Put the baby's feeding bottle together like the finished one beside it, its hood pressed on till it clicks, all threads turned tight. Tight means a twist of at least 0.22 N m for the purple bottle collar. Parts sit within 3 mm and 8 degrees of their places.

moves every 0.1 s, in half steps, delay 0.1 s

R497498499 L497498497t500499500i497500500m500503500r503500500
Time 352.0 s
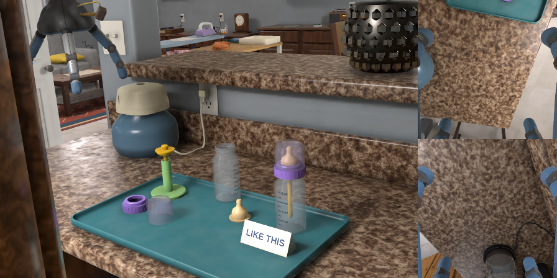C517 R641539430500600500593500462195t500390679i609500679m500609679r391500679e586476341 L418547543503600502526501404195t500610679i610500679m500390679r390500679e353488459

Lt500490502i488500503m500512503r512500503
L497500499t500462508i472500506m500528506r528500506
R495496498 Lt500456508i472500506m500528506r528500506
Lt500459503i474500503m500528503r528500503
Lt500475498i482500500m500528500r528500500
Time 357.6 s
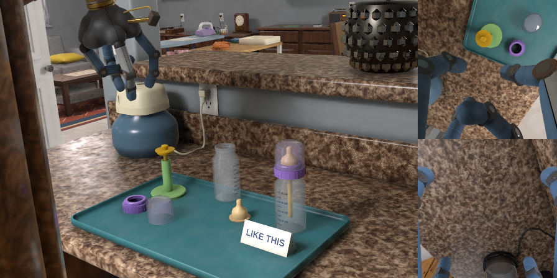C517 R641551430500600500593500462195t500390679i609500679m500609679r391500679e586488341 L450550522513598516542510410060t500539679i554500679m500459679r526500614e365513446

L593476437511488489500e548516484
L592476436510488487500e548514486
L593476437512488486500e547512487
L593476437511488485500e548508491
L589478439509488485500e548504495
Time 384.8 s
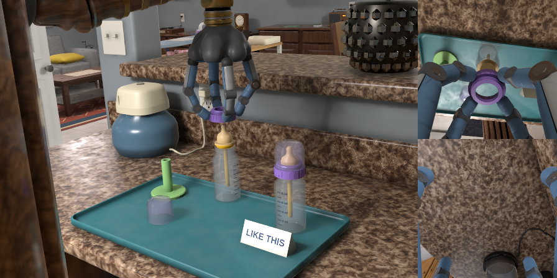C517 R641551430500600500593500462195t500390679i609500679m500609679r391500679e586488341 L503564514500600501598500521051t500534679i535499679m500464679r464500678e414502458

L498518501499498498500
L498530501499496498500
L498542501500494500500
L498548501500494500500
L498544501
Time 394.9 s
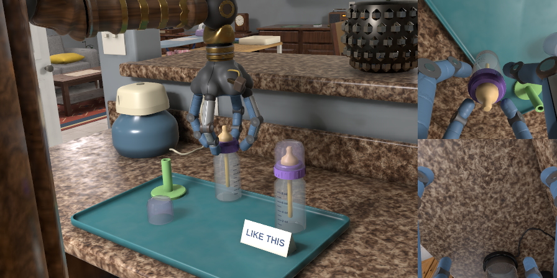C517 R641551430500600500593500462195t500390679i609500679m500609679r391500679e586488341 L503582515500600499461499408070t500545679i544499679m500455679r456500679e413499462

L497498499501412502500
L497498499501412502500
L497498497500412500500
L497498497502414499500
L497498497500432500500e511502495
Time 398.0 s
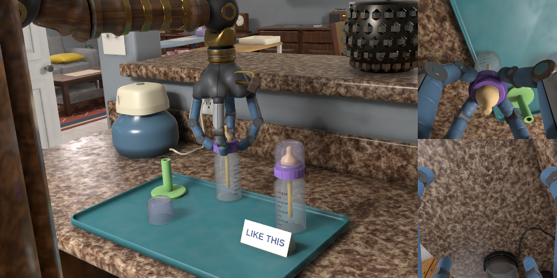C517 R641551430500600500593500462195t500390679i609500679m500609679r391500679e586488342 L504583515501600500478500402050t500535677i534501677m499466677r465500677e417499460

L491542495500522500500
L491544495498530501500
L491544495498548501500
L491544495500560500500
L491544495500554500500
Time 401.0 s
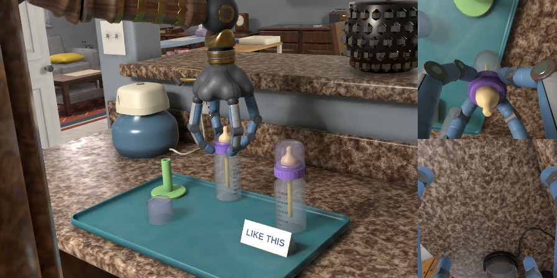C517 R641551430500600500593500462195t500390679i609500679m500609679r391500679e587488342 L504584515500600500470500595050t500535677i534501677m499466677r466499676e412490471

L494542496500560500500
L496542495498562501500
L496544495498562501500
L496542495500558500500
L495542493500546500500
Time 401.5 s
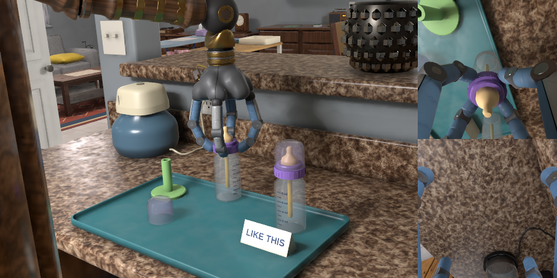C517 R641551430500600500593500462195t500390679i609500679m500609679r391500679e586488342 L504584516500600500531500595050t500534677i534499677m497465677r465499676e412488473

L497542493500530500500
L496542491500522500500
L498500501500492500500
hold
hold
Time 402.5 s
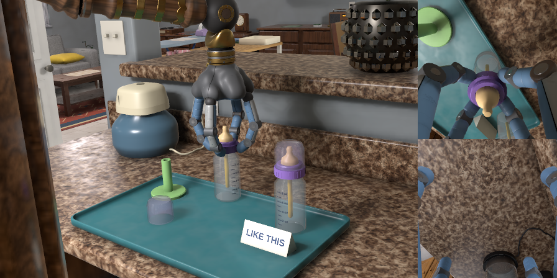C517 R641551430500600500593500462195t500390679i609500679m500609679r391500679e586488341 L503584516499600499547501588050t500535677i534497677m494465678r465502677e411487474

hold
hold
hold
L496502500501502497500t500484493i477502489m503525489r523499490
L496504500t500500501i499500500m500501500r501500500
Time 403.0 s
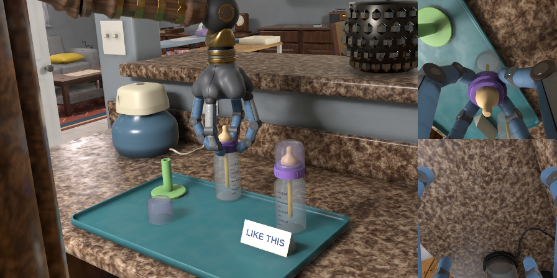C517 R641551430500600500593500462195t500390679i609500679m500609679r391500679e586488341 L503584516499600499547501588050t500535677i534497677m494465678r465502677e411487474

L497504499502502499500t500501500i501500500m500499500r499500500
L497504499502502499500t500501499i501500500m500499500
L497504499502502499500t500501499i501500500m500499500r499500500
L497500499t500502500i502500500m501499500r498500500
L497488497t500507500i508502500m503492499r492499500
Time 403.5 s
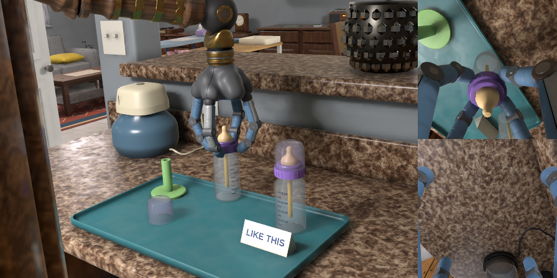C517 R641551430500600500593500462195t500390679i609500679m500609679r391500679e586488341 L503584516500600500549500587055t500537678i537497678m493462679r463502677e410487474

L497472497t500507501i509503501m505490500r492498501
L496450495500498500500i507503501m505493500r495498501
L491432493500496500500t500503501m503498501r498499501
L474432485
L456448473
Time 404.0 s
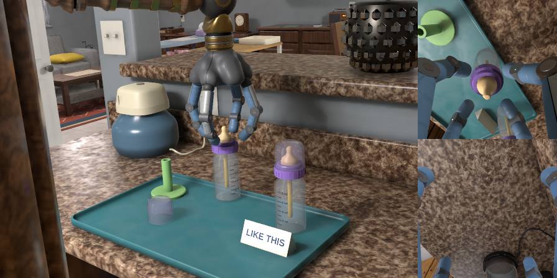C517 R641551430500600500593500462195t500390679i609500679m500609679r391500679e586488341 L503574516501600501548499588071t500545679i545500679m499454679r455500678e406486476

L434480456r499500500
L414512445e417538478
L401532435m501500500e408546467
L399542434e409548453
L409554438e422544448
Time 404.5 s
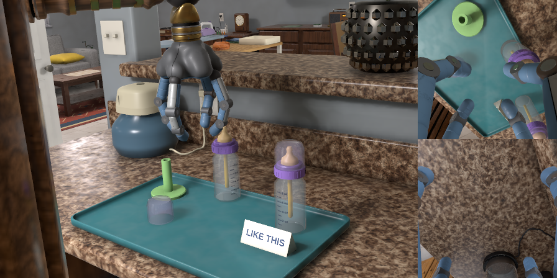C517 R641551430500600500593500462195t500390679i609500679m500609679r391500679e586488341 L487570506501600501548498588072t500546679i546500679m499454679r454500678e383495472

L424564447
L446572464499500503500
L467572479
L485558489
L492540497500500500500
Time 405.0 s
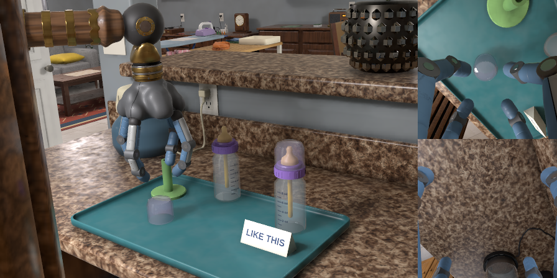C517 R641551430500600500593500462195t500390679i609500679m500609679r391500679e586488341 L467588493501600501548499588072t500546679i546500679m500454679r454500678e368505459

L495520498
hold
hold
hold
hold
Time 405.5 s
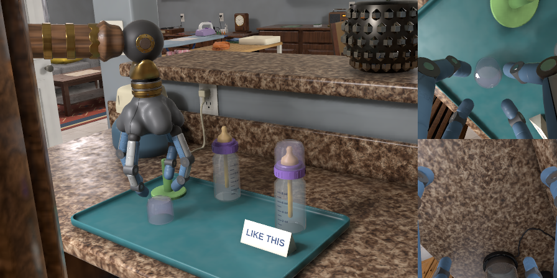C517 R641551430500600500593500462195t500390679i609500679m500609679r391500679e586488341 L466594493501600501548499588072t500546679i546500679m500454679r454500678e368506458

hold
L500500500
hold
hold
hold
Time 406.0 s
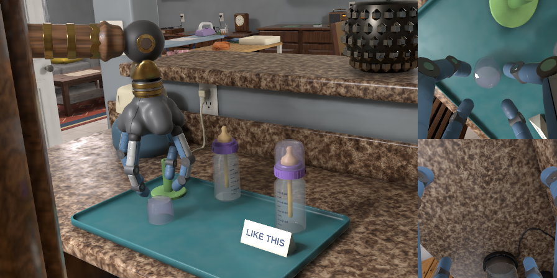C517 R641551430500600500593500462195t500390679i609500679m500609679r391500679e586488341 L467594493501600501548499588072t500546679i546500679m500454679r454500678e369506458

L497508499
L497518499
L498532496
L498544496500500500500
L497546499
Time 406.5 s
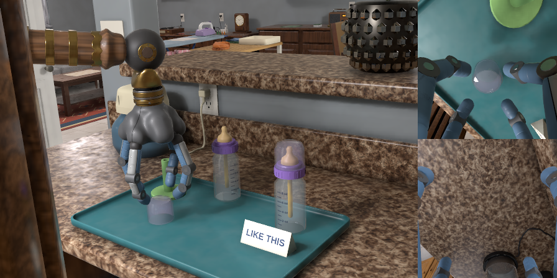C517 R641551430500600500593500462195t500390679i609500679m500609679r391500679e586488341 L467599493500600500548499588072t500546679i546500679m500454679r454500678e370507457

L497538499500500500500
L497526497
L497514497
L497506499
hold
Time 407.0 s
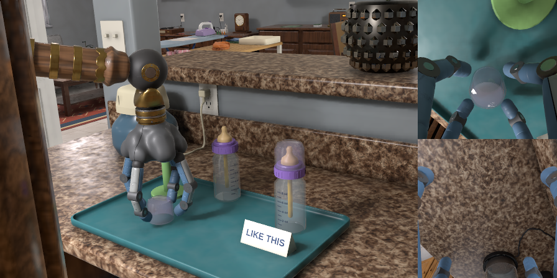C517 R641551430500600500593500462195t500390679i609500679m500609679r391500679e586488341 L467608493500600500547500588072t500546679i546500679m500454679r454500678e373508456

hold
Lt500497500i498500500m500503500r502500500
Lt500495500i496500500m500505500r504500500
Lt500495500i495500500m500505500
Lt500495500i496500500m500505500r504500500
Lt500495500i495500500m500505500r504500500
Lt500495500i495500500m500505500r504500500
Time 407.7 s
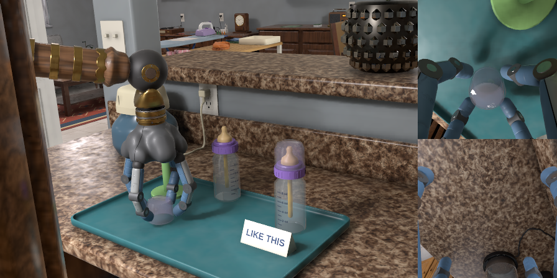C517 R641551430500600500593500462195t500390679i609500679m500609679r391500679e586488341 L467608493500600500548500588062t500541679i542500679m500459679r457500678e373508456

Lt500495500i495500500m500505500r504500500
Lt500495500i495500500m500506500r504500500
Lt500500499i495500500m500501499r504500500
Lt500498499i499500500m500502499r500499500
Lt500494498i495500498m500507497r505500498
Lt500491497i490500495m500513495r510500496
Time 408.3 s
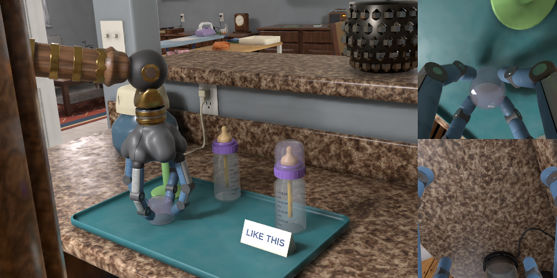C517 R641551430500600500593500462195t500390679i609500679m500609679r391500679e586488341 L467608493500600500547500588052t500535679i536500679m500464679r463500679e373508456

L497496497t500489496i487500494m500516494r513500495
L497488497t500490496
L497478499
L502460504
L509442507
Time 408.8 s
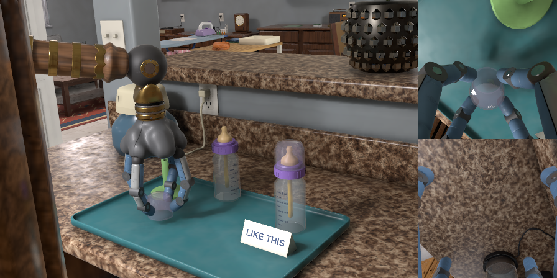C517 R641551430500600500593500462195t500390679i609500679m500609679r391500679e586488341 L467604493500600500548500588047t500533679i534500678m500466679r464500678e372508456

L521428515
L535418522
L550414531
L560416540
L565420542
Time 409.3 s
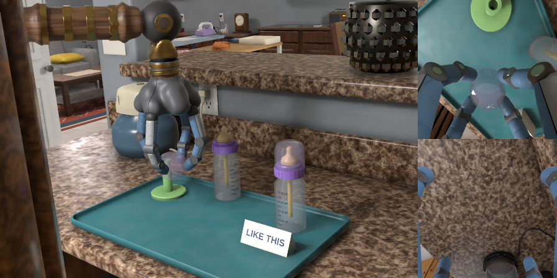C517 R641551430500600500593500462195t500390679i609500679m500609679r391500679e586488341 L477583499500600500547500588047t500533679i534500678m500466679r464500678e376502464

L565420542
L565418542
L563420543
L557436539
L551456533
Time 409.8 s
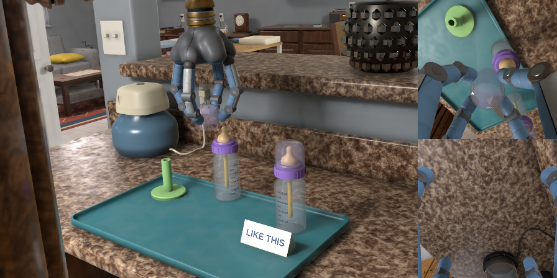C517 R641551430500600500593500462195t500390679i609500679m500609679r391500679e586488341 L494564510500600500547500588047t500533679i534500678m500466679r464500678e394488477

L538482523
L522502517
L508516508
L501520502
L497514499
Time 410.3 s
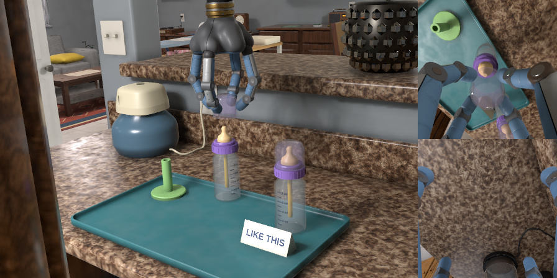C517 R641551430500600500593500462195t500390679i609500679m500609679r391500679e586488341 L504561516500600500547500588047t500533679i534500678m500466679r464500678e406482479

hold
hold
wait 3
L495498498
hold
hold
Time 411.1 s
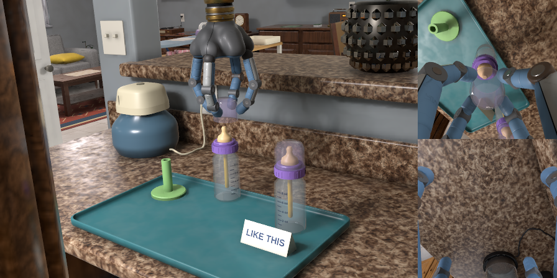C517 R641551430500600500593500462195t500390679i609500679m500609679r391500679e586488341 L504562516500600500548500588047t500533679i534500678m500466679r464500678e406483479

L497498497
hold
Lt500489495i485500493m500516493r515499493
L495506498t500484492i477500489m500524488r524499488
L494518496t500483492i476500488m500526488r525500488
L491534495498500501500t500483492
L492542497i476500488
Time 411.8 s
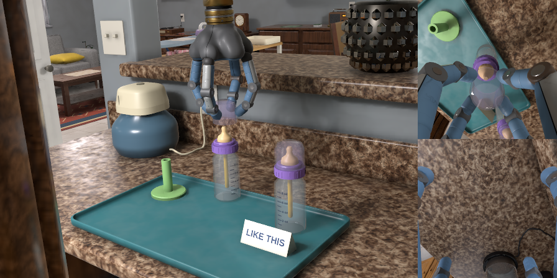C517 R641551430500600500593500462195t500390679i609500679m500609679r391500679e586488341 L504563516500600500547500588046t500532678i534500678m501466678r465500677e406484478

L494540496
L497534497
L497526497
L497520497
L497518497
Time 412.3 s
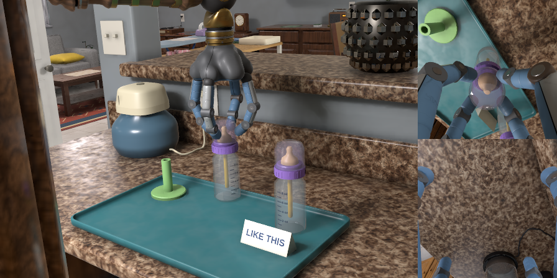C517 R641551430500600500593500462195t500390679i609500679m500609679r391500679e586488341 L503575516499600499547501588047t500532678i534500678m501466679r465500678e408486475

L494522496
L494528496m499527486r524500489
L496536495
L496538495
L496538495
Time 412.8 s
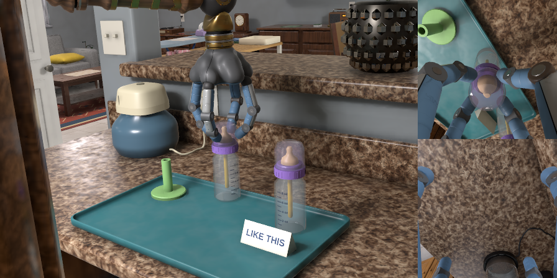C517 R641551430500600500593500462195t500390679i609500679m500609679r391500679e586488341 L503576516500600500548500588048t500532678i534500677m501465678r465500677e409487475

hold
hold
L493530494t500487494i481500492m500521491r518500492e507502497
L494524496t500496498i493500498m500508498r506500498
L496518495500502500500t500501500i500500501m500500501r500500501
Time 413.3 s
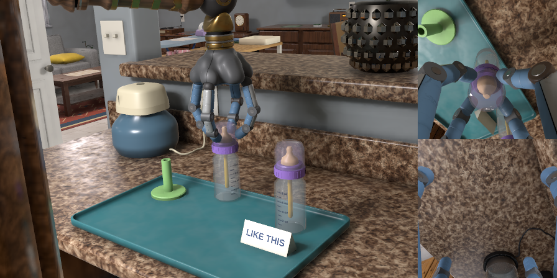C517 R641551430500600500593500462195t500390679i609500679m500609679r391500679e586488341 L503576516500600500548500588048t500532678i534499677m501465678r465500677e409486475

L496510495t500501500i501500500m500499500r499500500
L497498497500502500500t500502500i501500500r499500500
L497484497t500502500i502500499m500499499r498500499
L496478495t500507500i506500500m500495500r495500500
L496474495t500513501i513500501m500488500r487500501
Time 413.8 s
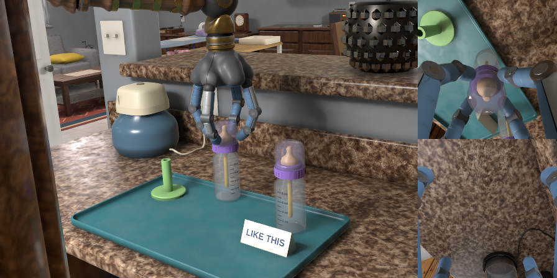C517 R641551431500600500593500462195t500390679i609500679m500609679r391500679e586488341 L503576516500600500549500587054t500535678i537500678m501462678r462500678e408486476

L494464496501498497500t500512500
L491456495505498496500t500508501i507500501r493500501
L489450489510498492500t500503500
L484450483514498488500i501500500
L478452479519498483500
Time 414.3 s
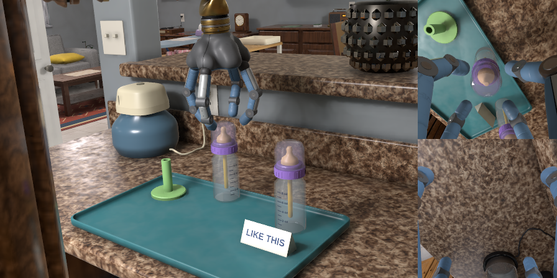C517 R641551430500600500593500462195t500390679i609500679m500609679r391500679e586488341 L503568515503600503548496588079t500549679i549500679m501450678r451500679e401487477

L475456476522500480500
L476460473523500477500
L477460475525500477500e428528472
L477462475526500478500
L477464475524500479500
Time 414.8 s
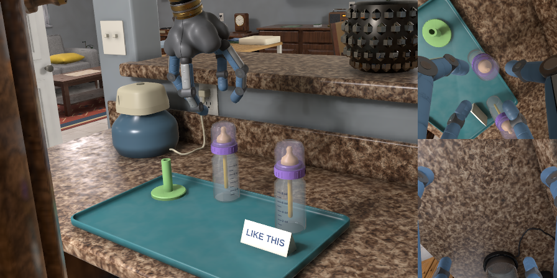C517 R641551430500600500593500462195t500390679i609500679m500609679r391500679e586488341 L497554510523594525543467584080t500549679i549500679m501450678r450500679e379495471

L480468478520500481500
L483472481517500484500
L488480486511500489500
L492488490506500493500
L494494496
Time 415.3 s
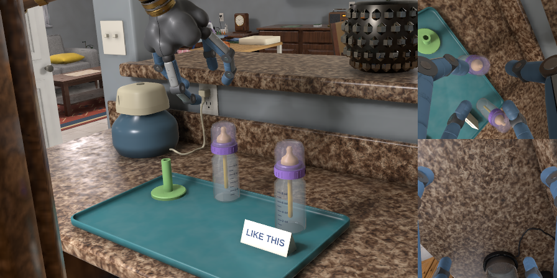C517 R641551430500600500593500462195t500390679i609500679m500609679r391500679e586488341 L494545505537584540536447577080t500549679i549500679m501450678r450500679e365502462

L497498499502500499500
hold
hold
hold
hold
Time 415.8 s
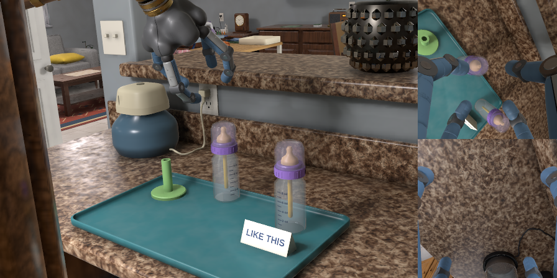C517 R641551430500600500593500462195t500390679i609500679m500609679r391500679e586488341 L493544505538582542535445576080t500549679i549500679m501450678r450500679e364502461

hold
hold
hold
hold
hold
